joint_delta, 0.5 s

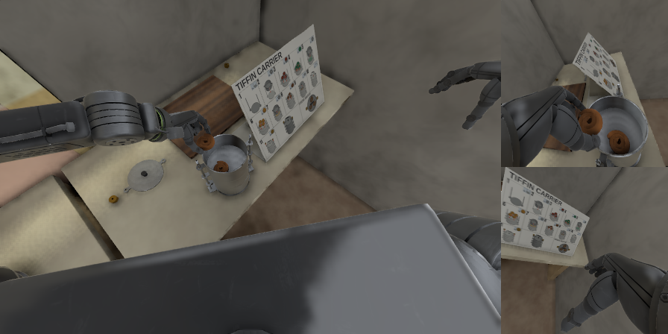R joints -65 63 93 126 90 -81 9, 323 -466 336, 0 0 -100, 100 0 0, 81, tips 13 -11 103, 18 89 104, 3 90 105, -11 90 102, -24 88 86. L joints 90 54 -97 136 57 -54 77, 402 57 232, -14 -31 -94, -93 37 2, 31, tips 13 -10 104, 13 -68 105, 5 -38 54, -8 -35 48, -18 -34 44. Torso joints 765. Base. Camera 114 -12 615, 45 -8 -89, -17 -98 0

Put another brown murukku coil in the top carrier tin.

R500499500502500500501500 L458304474500311330817485t501492500i501508500m500500500r500500500l500500500 B500500500
